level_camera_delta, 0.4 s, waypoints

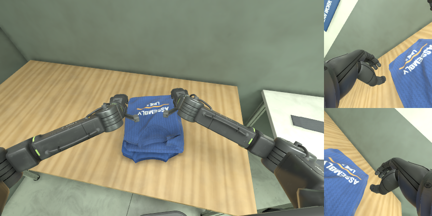R 57 526 453, -5 94 33, -15 -34 93, 29, tips 13 18 104, 18 60 105, 3 61 105, -10 61 102, -23 63 92. L -160 527 421, -2 94 33, 6 33 -94, 29, tips 13 -20 104, 18 -61 105, 3 -61 105, -11 -61 102, -23 -63 92. Base. Head -6 52. Camera 755, 0 78 62, 100 0 0

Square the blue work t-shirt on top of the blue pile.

R514558401533497505501t500500500i500500500m500500500r500498500l500499500 L506560401533503502499t500501500i500500500m500501500r500501500l500501500 B500500500 E501500
